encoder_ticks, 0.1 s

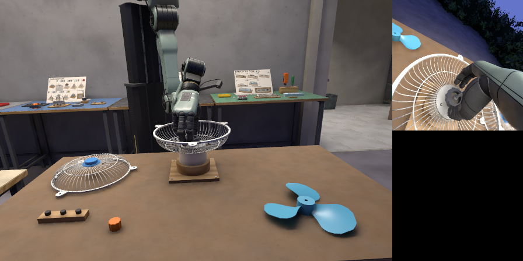R joints 21 4 123 -23 -97 30, 494 -226 134, 0 0 -100, 50 -87 0, 64, tips 16 12 148, 31 95 150, 8 95 150, -14 49 80. Torso joints 726. Base. Camera 1068 -724 390, -71 64 -29, 68 73 -4
2285,2094,3450,1791,949,2395,64,16,12,148,31,95,150,8,95,150,-14,49,80,726,0,0,2048

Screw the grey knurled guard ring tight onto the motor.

2255,2092,3454,1779,940,2413,56,21,20,149,31,95,150,8,95,150,-14,49,79,726,0,0,2048
